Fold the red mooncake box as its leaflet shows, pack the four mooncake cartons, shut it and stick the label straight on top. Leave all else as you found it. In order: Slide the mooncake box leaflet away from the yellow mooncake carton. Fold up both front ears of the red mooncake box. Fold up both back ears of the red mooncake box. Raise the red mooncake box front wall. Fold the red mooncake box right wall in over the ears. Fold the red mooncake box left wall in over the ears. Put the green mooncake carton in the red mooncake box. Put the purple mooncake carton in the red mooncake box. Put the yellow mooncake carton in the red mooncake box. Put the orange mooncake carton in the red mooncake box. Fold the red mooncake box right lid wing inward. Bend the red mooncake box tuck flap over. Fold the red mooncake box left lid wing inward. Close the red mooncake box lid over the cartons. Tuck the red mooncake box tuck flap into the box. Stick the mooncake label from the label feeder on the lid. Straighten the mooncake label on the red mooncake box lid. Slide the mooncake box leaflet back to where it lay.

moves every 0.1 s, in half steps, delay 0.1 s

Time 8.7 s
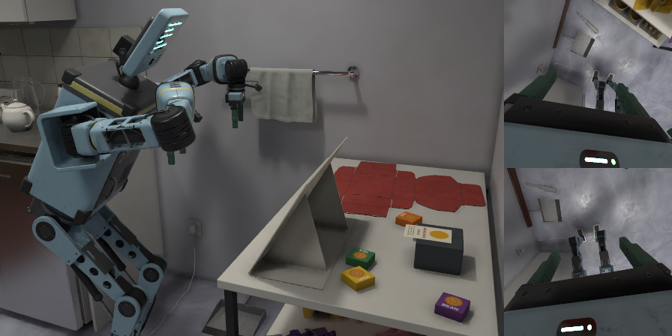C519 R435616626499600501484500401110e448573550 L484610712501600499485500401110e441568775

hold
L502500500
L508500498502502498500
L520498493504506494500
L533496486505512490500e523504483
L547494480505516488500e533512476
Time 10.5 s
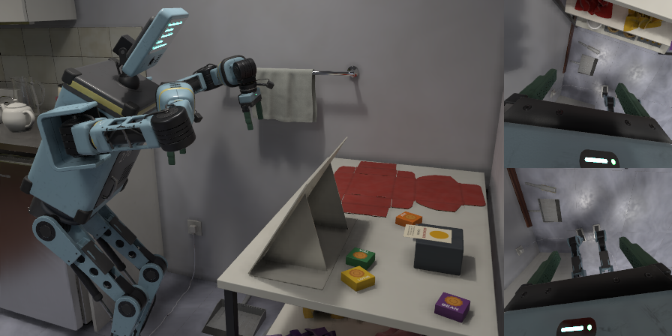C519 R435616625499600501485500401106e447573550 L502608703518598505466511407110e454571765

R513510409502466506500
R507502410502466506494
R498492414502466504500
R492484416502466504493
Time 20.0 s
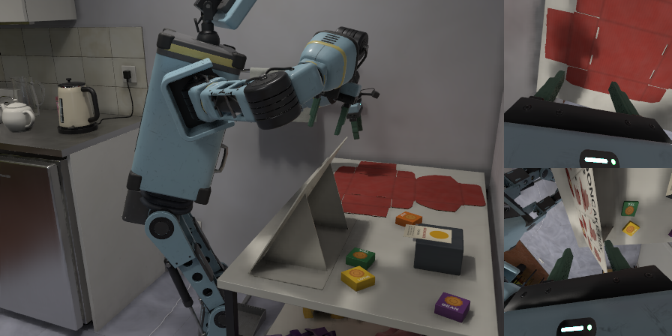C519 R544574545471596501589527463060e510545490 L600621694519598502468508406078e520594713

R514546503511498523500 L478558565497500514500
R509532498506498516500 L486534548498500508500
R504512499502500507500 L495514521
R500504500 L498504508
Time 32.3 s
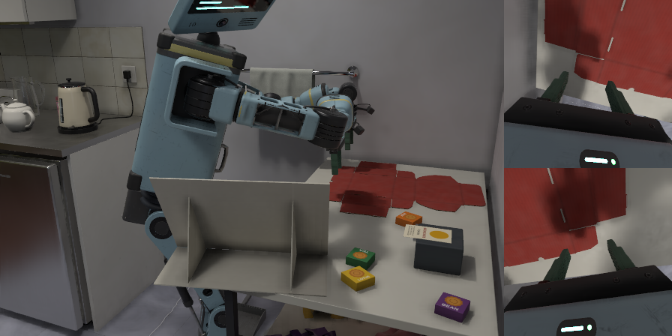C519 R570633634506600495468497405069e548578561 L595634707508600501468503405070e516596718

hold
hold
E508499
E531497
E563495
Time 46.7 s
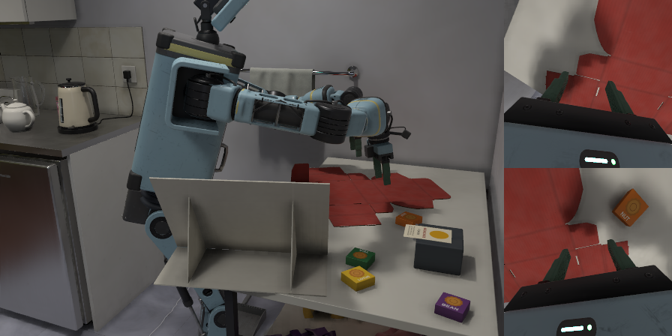C519 R603633610514599497507496400070e549571550 L598634687514599504508503400070e520593713

R504590490514502512500 L506588514484502510500
R502596490514500512500 L506594512486502510500
R504566496510500506500 L506568508492500506500
R500548498 L500548502496500502500
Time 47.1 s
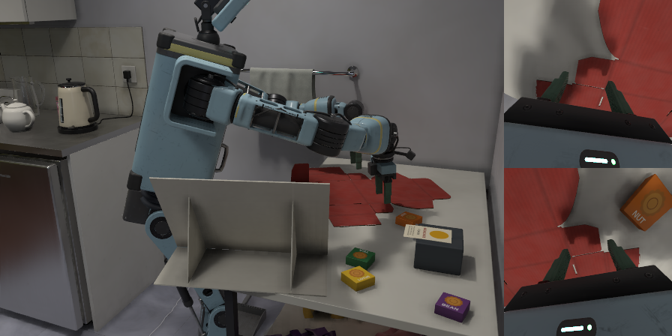C519 R604649608507600505506505400070e547580551 L599650689508600495506495400070e519595710

R498538500 L498538502
R498532500 L500532502
R500530500e500506508 L500528500
R500518498e500502506 L500518500
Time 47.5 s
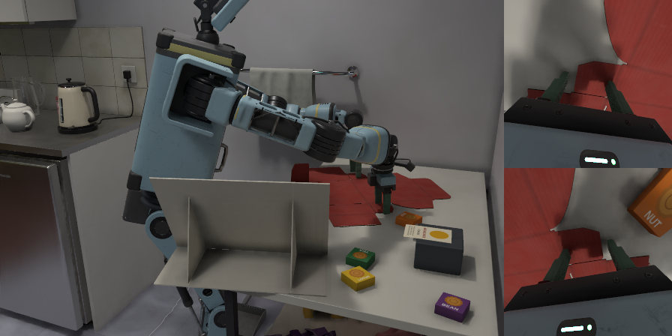C519 R603657608506600506506506400070e545584553 L599658689507600494507494400070e520597707

Re500502504
hold
hold
hold
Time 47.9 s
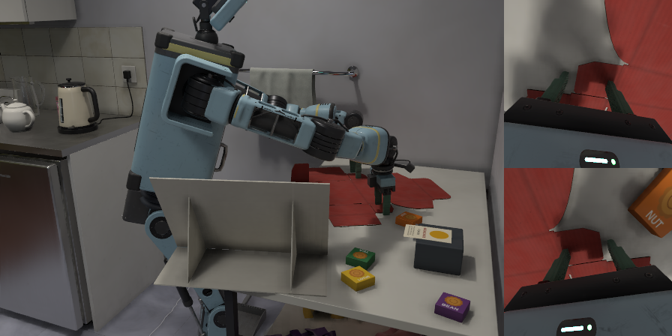C519 R603657608507600506506506400070e546584554 L599658689508600496507495400070e520596706

R500506508504500502500 L500508490494500500500
R500502518506500502500 L500504480490500500500
R500502530506500500500 L502502468
R500502538 L502504462
R500502528 L502504472
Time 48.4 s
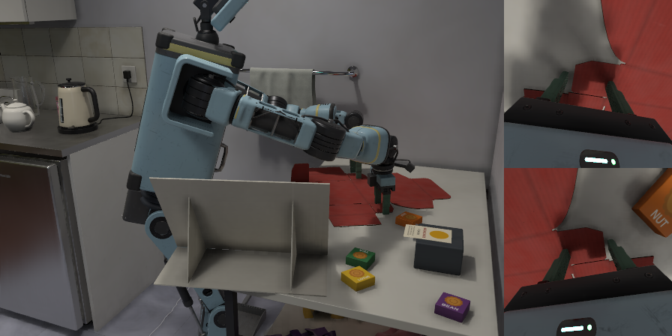C519 R603657610506600507505507400070e546584555 L599658687507600494507493400070e520597706

hold
R498500520508498500500
hold
L500502482492502500500
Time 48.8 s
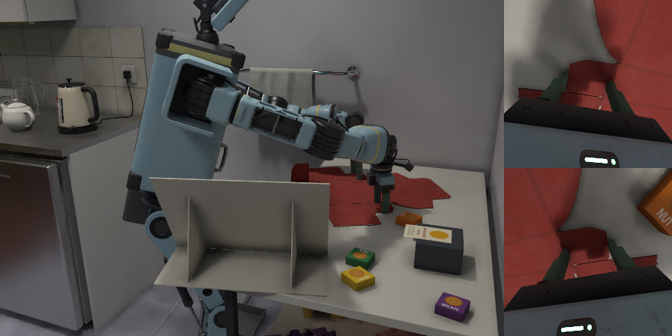C519 R604657611506600507505506400071e546584556 L599658686507600494507494400071e520597705

R498490516 L500492486
R498478514 L500480490
R500464516510498500500 L502466486490500498500
R498458522512500500500 L500458478488500498500
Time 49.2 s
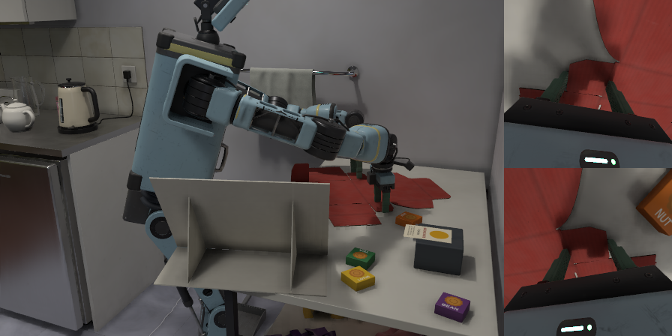C519 R604655611506600507505507400071e546583555 L599656686507599493507493400071e520597706

R496454532516500500500 L500456468484500500500
R496454540520500500484 L502454460480502500484
R496466544526500496500 L502466456476500494500
R496482542530500492500 L502482456472500490500
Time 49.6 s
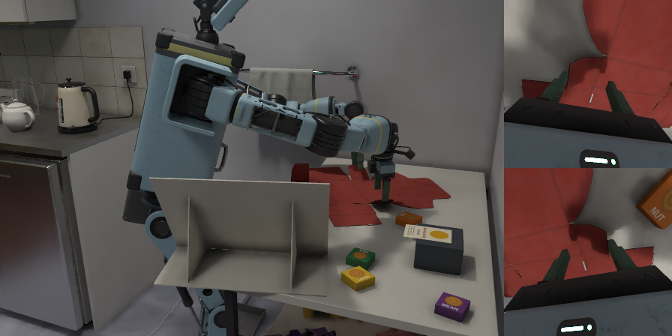C519 R604645614506599515505515401067e547580552 L599646683508599486507485401066e520595708

R496504536522500496500 L502504464476500492500
R498514526514500500500
L502522480490500500500
hold
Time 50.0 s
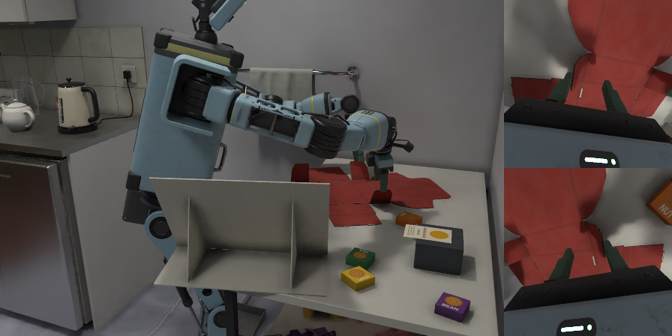C519 R603639618511596526505525403056e546580547 L600640680515596476506475403056e518597711

Le496510502
hold
hold
hold
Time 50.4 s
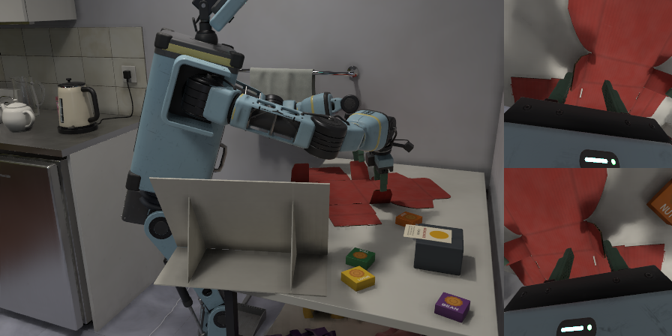C519 R603639618511596526505525403056e546580547 L600641680515596476507475403056e518597712

R498522514508498500511e498506496 L500522486492502502511
R498518496502498500500 L500518504498502502500
R500518476494500500513 L500518524506500502507
R500524466492500500500 L498526534508500500500
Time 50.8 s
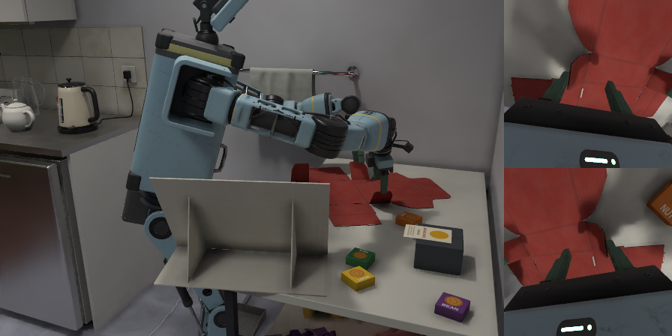C519 R603641617511596525506524403067e546580546 L600642680513596477506476403068e518597712

R500536462490500498500 L496536538508500498500
R498552472492500500500 L496552528508500500500
R500552484494500500500 L500552516506500500500
R500538492 L500538506504500500500
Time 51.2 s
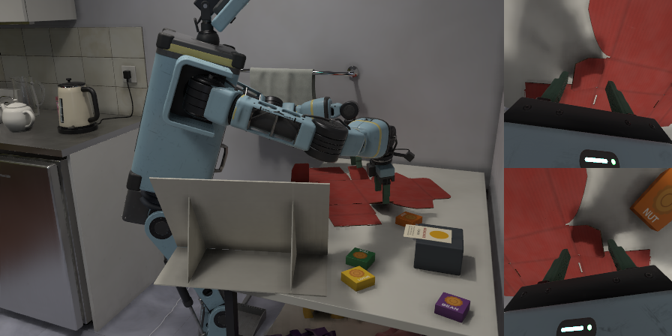C519 R603648610511598518506517402070e545582545 L599649687513598484506483402070e517599713

R498520496498500500500 L498520502
R500506498 L498506500
hold
hold
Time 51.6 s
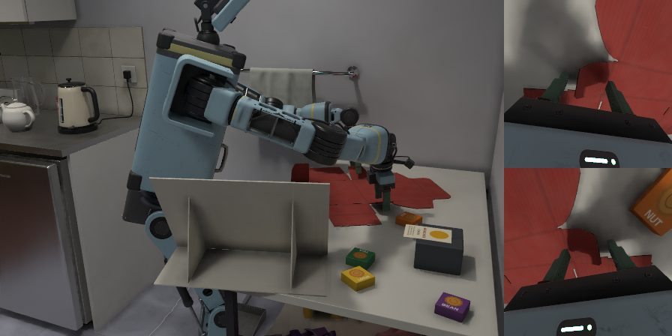C519 R604653609511598516506515401070e545584546 L599654688513598485506484401070e516599712

hold
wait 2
R498504500 L498504502
L498506502
hold
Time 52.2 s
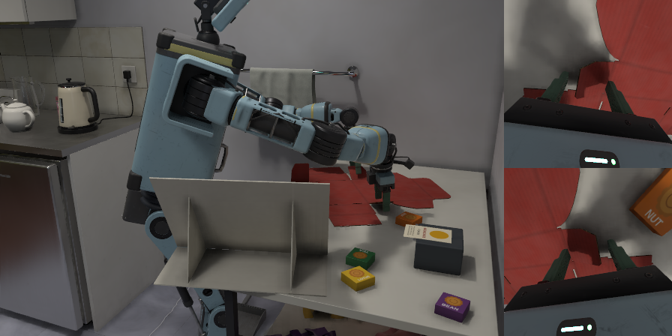C519 R604653609511598516506515401070e545584546 L599655688513598485506484401070e516600712

hold
hold
R500498524504500500496 L500494478496500500496
R500490546508500500488 L502484458490500498488
R500474548514500500500 L502470454484498498500
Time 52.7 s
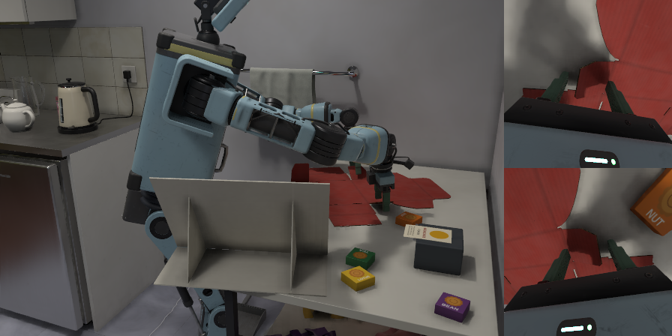C519 R604653611511598517506517402067e545584547 L599654687513598484506483402069e516600712

R498460548522500498487e502490496 L502462452478500496487
R498464548526500498500e500496490 L502466450474500496500
R498470552530500498489 L502472446470498494489
R496488558532502496500 L502492444468498494500
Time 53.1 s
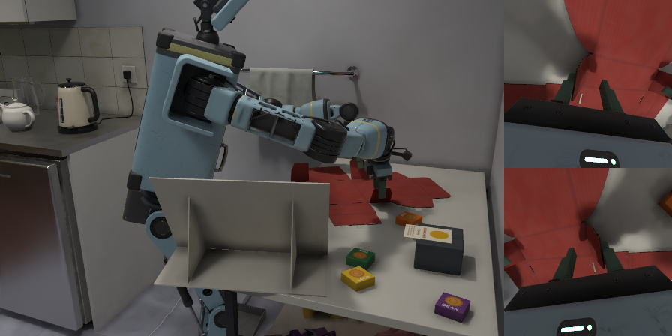C519 R603646620512595530506530405046e545583547 L600646677516594471506469405046e516600711

R496502558532504494495 L504504446470498490495
R496522552528504494500 L502522450474496490500
R496536542522504494500 L502536460480494492500
R496546534516504494500 L502546468486496494500
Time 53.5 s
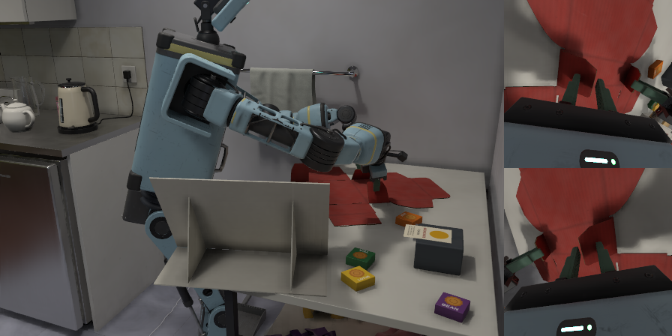C519 R603646632516585550505550413031e543589547 L600647666523585452505450414030e512606709

R498548524512502494500 L500548476490496494500
R500530512506502496500 L500530488
R498516504500500500505 L498516496500500500506
R500488492490500502500 L496488510510504508500
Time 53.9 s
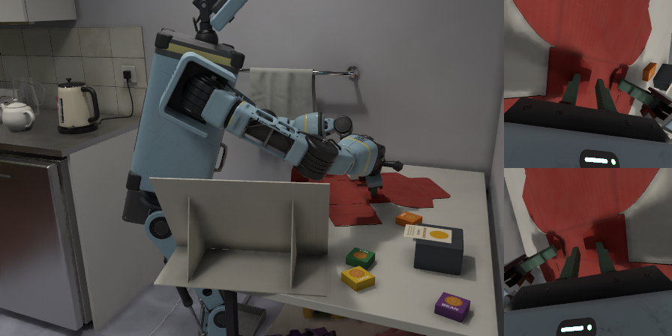C519 R603652636521580557505557418030e540595549 L601653662529579447505443418030e510610706

R502460472478498504506e520456486 L496458530522506512509
R508452454470498502500 L502452548530504512500
R508462454466498502500 L502464546534504512497
R506490456464500502500 L498490542534504514500
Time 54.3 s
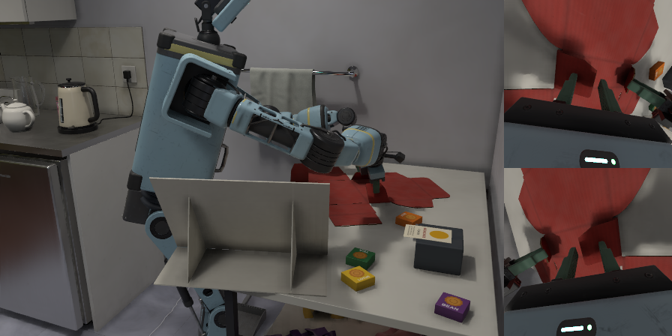C519 R603645632520587546506546411040e544588548 L601646667522587457506455411040e514605708

R514502464466500502495 L500500536534504514492
R516516472466500502500 L498512528534504516500
R518526480464498502495 L496518520532502516492
R518532482464498502500 L496522518532502516500
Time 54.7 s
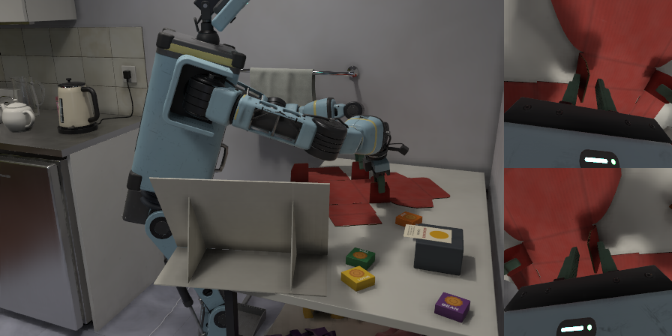C519 R605646624518596522505522403035e546582553 L600646674511597480507479402029e520597706

R518528484468500502500 L496522518530502516500
R512516488480500500500 L498512510520502510500
R504506494492500500500
L498500500
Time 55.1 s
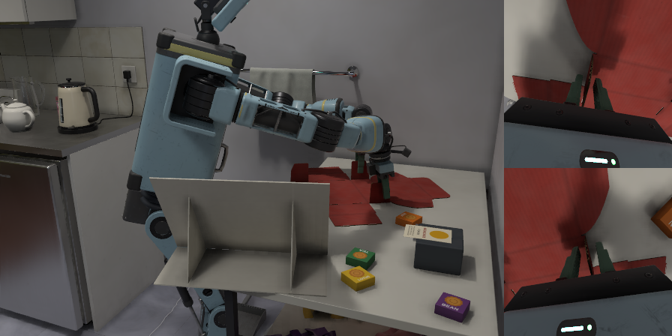C519 R609651621517599501506500400030e547581566 L600650677500600499507499400021e525591698

R498500502 L498500500500500500478
hold
hold
hold
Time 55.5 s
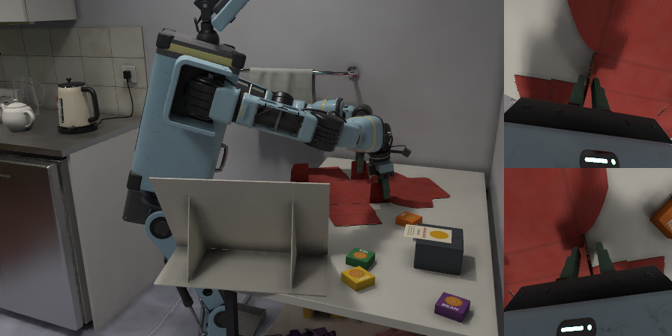C519 R609651621517599501506500400030e547581567 L599650677500600500507500400007e525591698

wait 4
L500500500
R500500500
hold
hold
R494494500500500506500 L498498500500500486500
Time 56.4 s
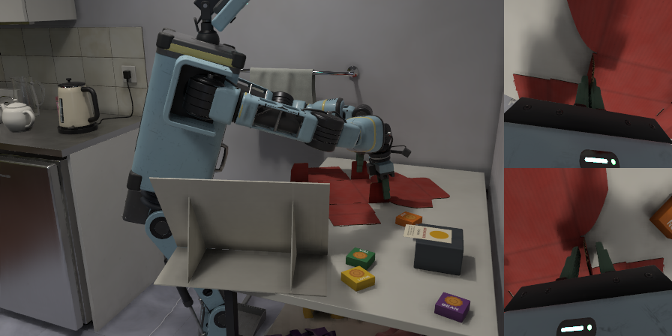C519 R609651621517599501506500400030e547581567 L599650677500600500507500400002e525591698

R488490498500500512497 L492496500502500472500e461546564
R482488500498500516500 L488496502502500466500
R482488500498500516497 L488496500502502464500
R482488500500500518500 L488498498502502464500
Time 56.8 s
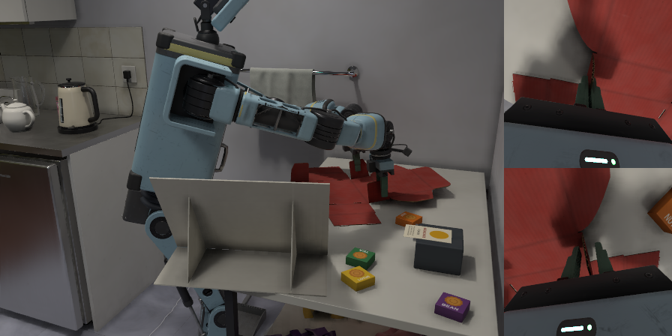C519 R606649621508600500506500400026e547580568 L598649677519598501507500400002e518599707

R480488498500502518500 L486500498502500462500
R478490500498502518500 L486500498502500462500
R478492498498500518497 L486502498502502462500
R478492500498500516500 L486504498502502462500
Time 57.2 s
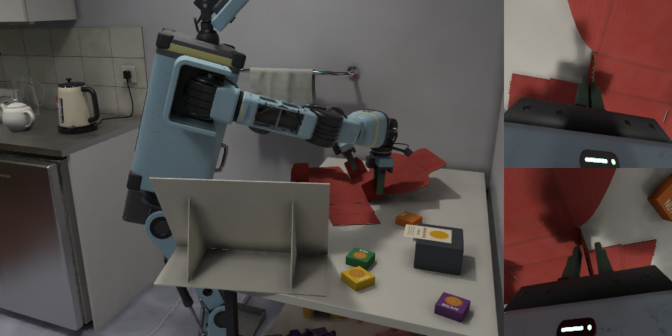C519 R602647621495600499506500400023e547579571 L595647677545589504507500400002e508607717

R478494500500500516500 L486506500502500462500
R476494500500500518500 L486508500502500462500
R478496498498500518500 L484508500502502464500
R484498500498500512500 L488508498500502476500
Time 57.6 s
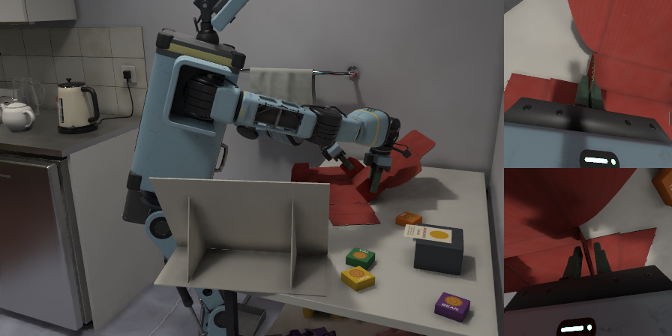C519 R597646620483599499506500400023e547579573 L592646677569572505507500400002e497614723

R494498500500500506500
hold
R500500500500500500477
R500500500
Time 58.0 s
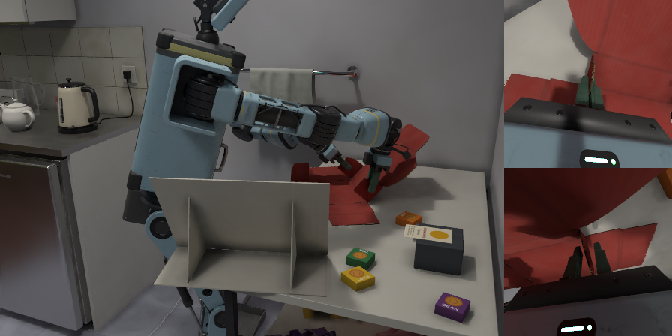C519 R595645620479598499506500400023e546579575 L591646677574567505507500400002e492616725

hold
hold
L500508502502500500518
hold
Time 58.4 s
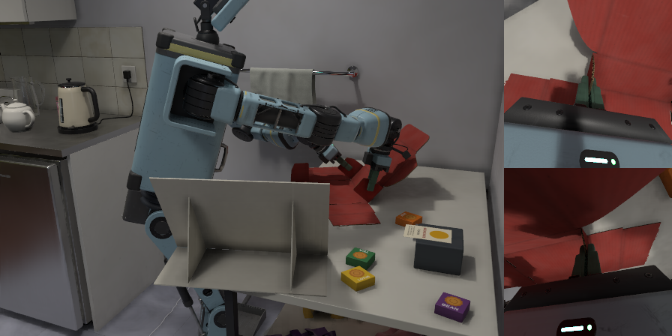C519 R595645621479598500506501400002e546579574 L591646676574567504507499400002e492616725

hold
hold
L500500502500500500516
R498504500498500490500e506498470 L486486500
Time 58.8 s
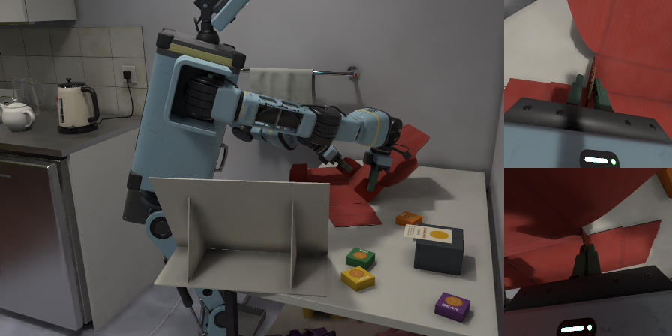C519 R595645620478598499506500400002e546579575 L591647677574567505507500400027e492616725

R494504500500500478500 L464468498e490494522
R490504498502498470500 L450458496502500498504e482494526
R488506498502498466500 L442460496502500488500e464502526
R486508500500498462500 L434472497500500478500e446512526
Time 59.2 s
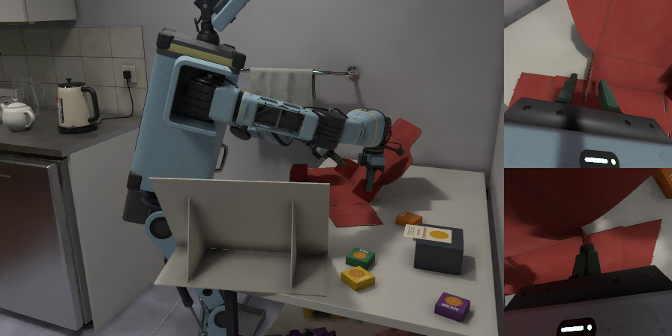C519 R594645620494600500506500400002e548579564 L582640676576565505507500400040e489616728

R484510500500498460500 L434480497502500472500e434518525
R484512500502498462500 L438484495502500468500e432518519
R486512500502498464500 L440484496502500466500e432516515
R486514500500498464500 L438484495502500468500e432514513
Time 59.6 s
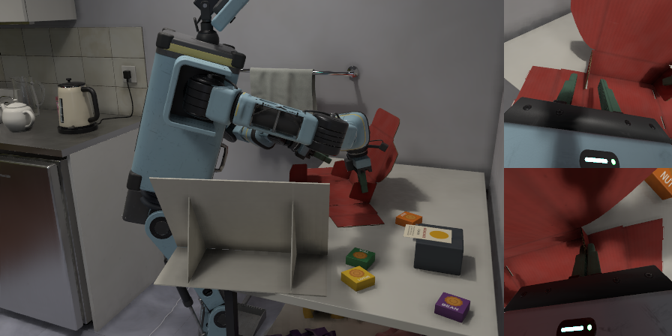C519 R590646620523597502506500400002e547579551 L568636675588548506507500400040e476619733

R486514500500498466500 L440486496502500470500e434510511
R488514500500498470500 L446486496502500472500e442508508
R492512500498500480500 L466490498500500480500
R496508500498500490500 L484498500500500490500
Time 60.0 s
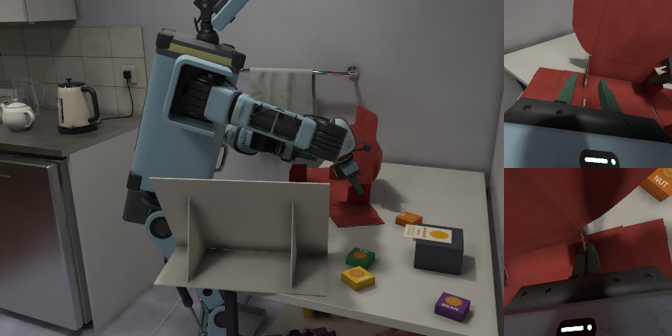C519 R588648620547588504506501400002e545582545 L556633675596529507507500400040e463621736

hold
R500506500
L500500500
hold
L500502500500500498494
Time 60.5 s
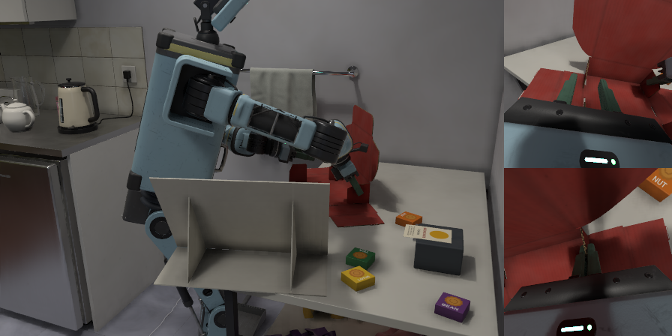C519 R588648620549587504506501400002e545583545 L555632675596526507507500400040e460621736

L492512498502498484500
L484524494502496470495
L480538492502496464500
L486544494502498468500
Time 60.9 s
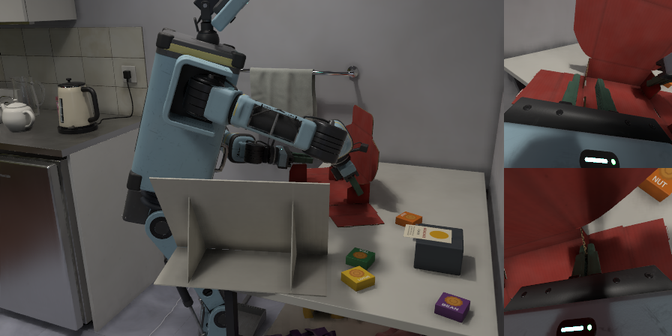C519 R588648620549587504506501400002e545583545 L553636674599512509509500400030e456623734

L502536496502500482500
L516522500
L516508502500500498500
hold
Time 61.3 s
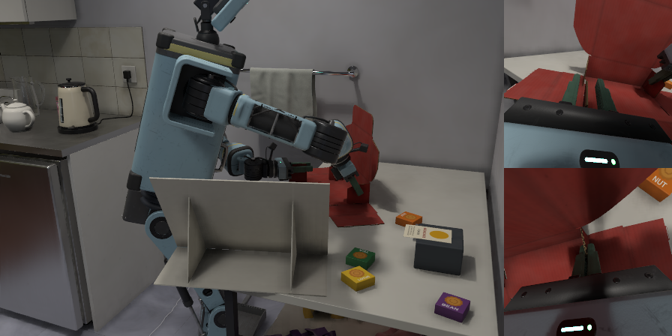C519 R588648620549587504506501400002e545583545 L554643673600500510510500400030e454626729

hold
L502500500500500500470
hold
hold
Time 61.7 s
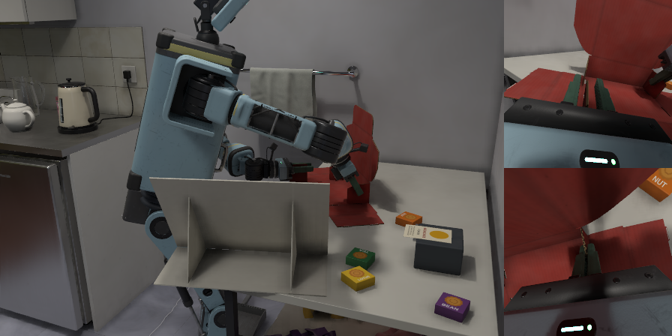C519 R588648620549587504506501400002e545583545 L554643673600500510510500400020e454626729

hold
L502502502500498502500
L508506504500498516500e510496506
L516510504498498530500
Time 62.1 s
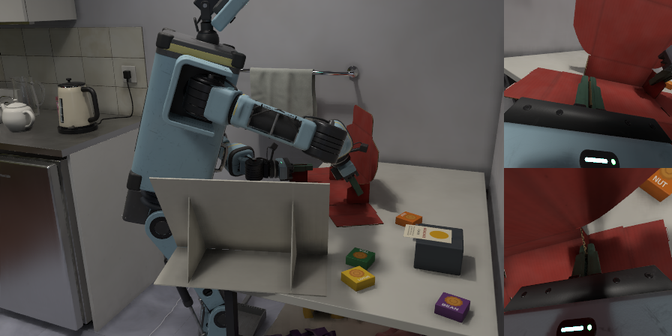C519 R587648620549587504506501400002e545583545 L554643673600501510510500400002e454626729

L520514504498498534500
L520516504498498536500
L520518504498498536500
L518520504498498536500
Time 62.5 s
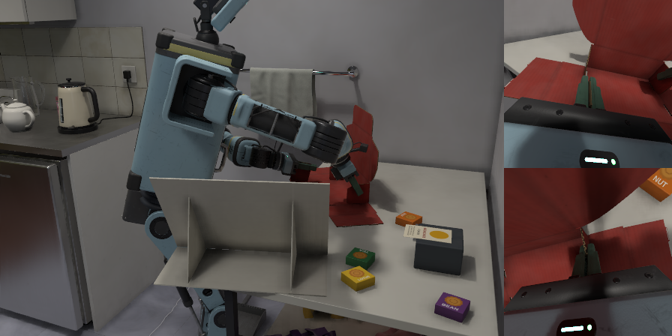C519 R587648620549587504506501400002e545583545 L558644674596527509509500400002e458625731

L518522504498498536500e542492500
L518524504498498536500
L516526504498498536500
L516528504498498536500
